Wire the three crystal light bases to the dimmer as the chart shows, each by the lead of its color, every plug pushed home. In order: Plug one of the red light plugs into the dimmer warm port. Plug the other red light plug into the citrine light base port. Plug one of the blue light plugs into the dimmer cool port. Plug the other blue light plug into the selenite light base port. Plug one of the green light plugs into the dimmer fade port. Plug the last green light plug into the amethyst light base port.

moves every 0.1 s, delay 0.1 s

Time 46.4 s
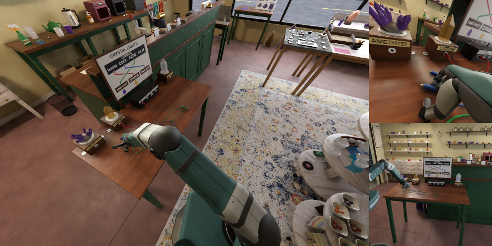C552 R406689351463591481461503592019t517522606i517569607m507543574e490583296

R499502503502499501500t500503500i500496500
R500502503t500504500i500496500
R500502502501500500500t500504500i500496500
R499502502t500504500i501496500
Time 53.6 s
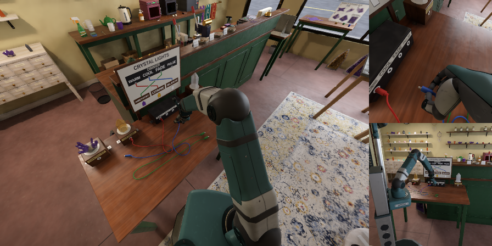C552 R490670385438578494567557549002t518534607i519556608m507544563e529560308

R480520528i501495497m500500501
R478520531501500501500t500504498i501494497
R480517529i501493496m500501500
R482513525501500501500t500505497
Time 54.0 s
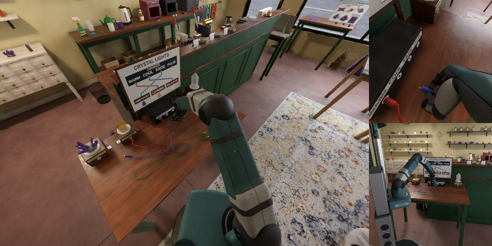C552 R481679398437578494566557549002t518534607i519556608m507545564e524574317

R485507519t500506497i502492496m500500499
R489503514501499501500t500507496i502491495
R494501507
R498501502t500506497i501493496m500500499
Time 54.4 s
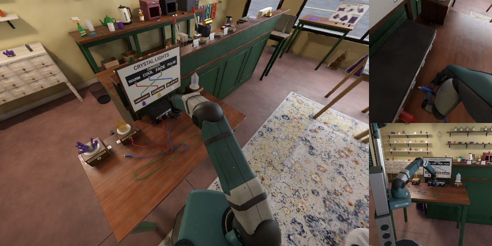C552 R476681405437578494565557550002t518534606i520556608m507545563e522581320

Rt499503498i500495497
Ri500496498
Rm500500501
Rt500502499
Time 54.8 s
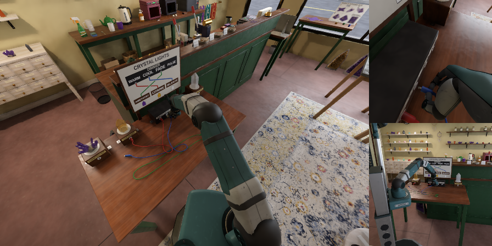C552 R475681405437577494565557550002t518534607i519556608m507545563e522581320

hold
R499500501500501500500
R498500503499501500500
R497501504
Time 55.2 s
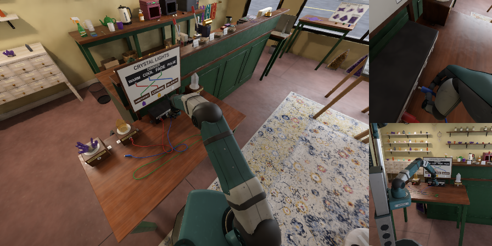C552 R475680405437577495565557550002t518533607i519556608m507545564e521582320

R497501503
R498501502
R498500503
R498501502
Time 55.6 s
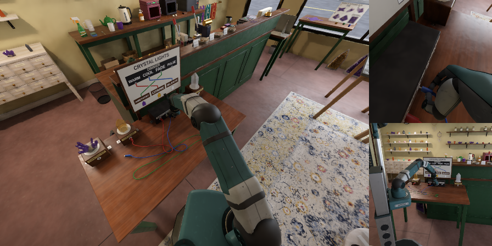C552 R474680407437577494566557549002t518533607i519556608m507545564e521584321

Rt501503498i501495497
R498501500t501504498i501494497
Rt501505497i501493496
R499501501t501506497m500500499
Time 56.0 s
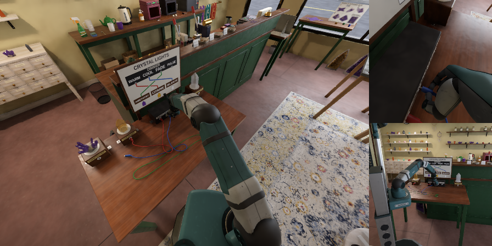C552 R473680407437577494566557549002t518534607i519556608m507545564e521584321

Rt501508496i502491495
R499501502t502513493i503486492m499500500
R497501503t502516491i503484489
R496500504500500500500i502483489
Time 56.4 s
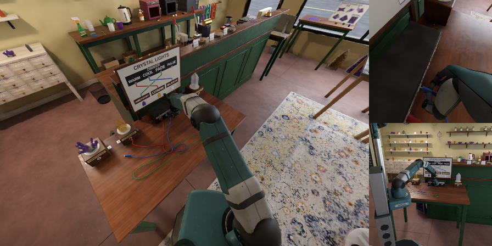C552 R473680407437577494566557549001t518534606i519556608m506545563e520585321

R496500504
R495500505t503516491m501500499
R495500505i503483489
R495500505
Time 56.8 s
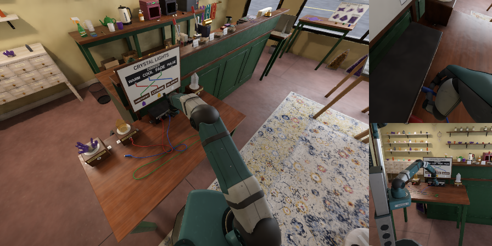C552 R472680408437577494566558549001t517534606i519556608m506545563e520586321

R495499505
hold
hold
hold
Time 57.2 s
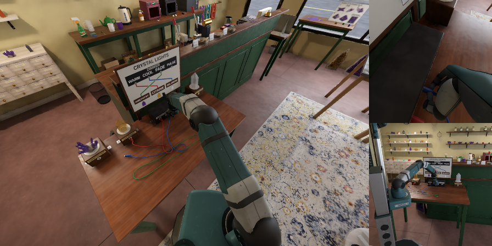C552 R472680408437577494566558549001t516535606i519556608m507545562e519587322

R498500502
R499500500
R501500498
R502500497
R502500498
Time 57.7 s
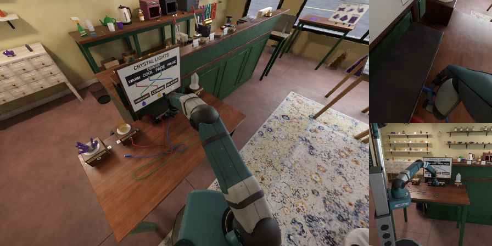C552 R472680407437577494566557549001t518535606i519556608m507545562e520585321

R503500499
hold
hold
R501500500t502513494i503487492
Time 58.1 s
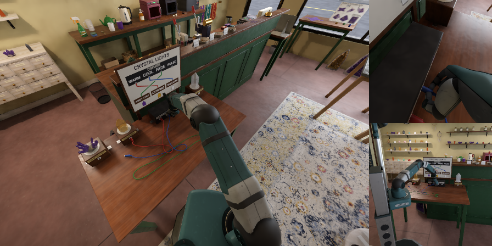C552 R473680407437577494566557549001t518534606i519555608m507545562e520585321

R500501500t501504498i501495498
Rt500499500i500501500
R501500500t500497500i500503500
R505497499500501500500t500495500i500505499
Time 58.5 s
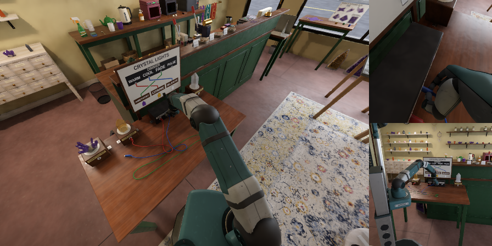C552 R473680408437577494566557549004t518533607i518557609m507545562e520585321

R511493495500502500500t499490501i499512499m500499505
R516489488500502500500t499493501i499510500m500499506
R520485481t499498500i499506500m499501507
R522483472m499500506
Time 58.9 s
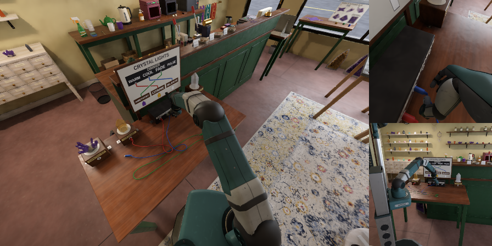C552 R479675403437577496567557548016t518525607i518568608m507544568e524575317

R521482465501499500500m500500505
R511484460504492499500i500499500m500499504
R498487458507484499500
R485491461509479498500
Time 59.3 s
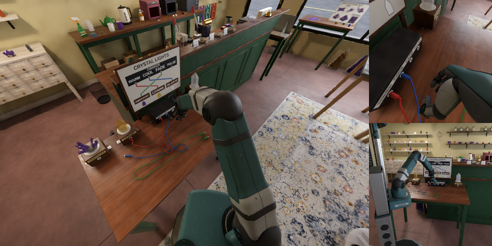C552 R484668386438578494561553559014t517526607i517567608m506544573e528558306

R477494466511477498500m500500501
R473496470511477498500
R471497471511477497500
R470497471512476497500
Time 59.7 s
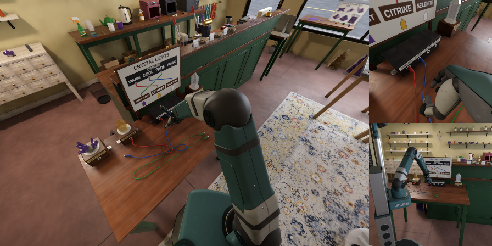C552 R474665372444582487537539584014t517527607i518567608m506544574e525552298

R470497471513476497500
R470497471513477498500
R470497470513478498500
R471497470513478497500
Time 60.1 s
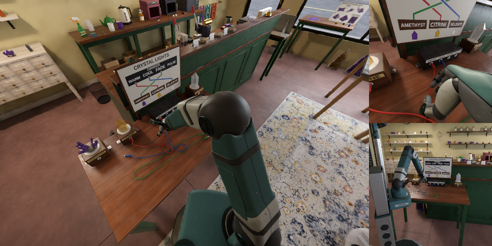C552 R460664358454588486501516599014t517527607i517567608m506544574e522549291

R472497472513479497500
R475498475512482498500
R479499478509486499500
R487499487505492499500
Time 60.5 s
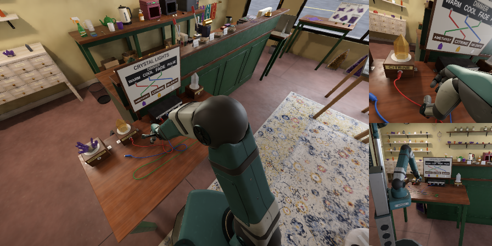C552 R452663349460591490478502598014t517527607i517567608m506544574e519548286

R495500495502497500500
hold
hold
hold
hold
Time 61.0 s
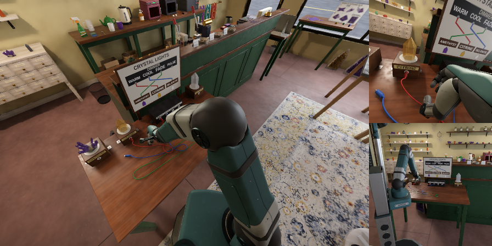C552 R450662348461591490476500597014t517527607i518567608m506544574e518548286

R500501499 B497500497
B488500489
B475500478
R500500499 B462501468
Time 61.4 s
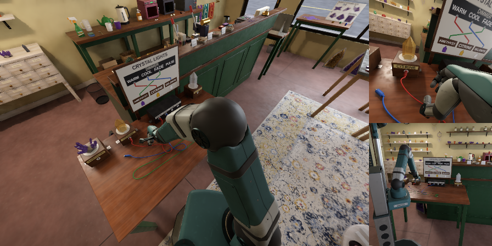C552 R450663347460591490476500597014t517527607i518567608m506544574e518548285

B451502459
R501501500 B444502454
B440503451
B439503449
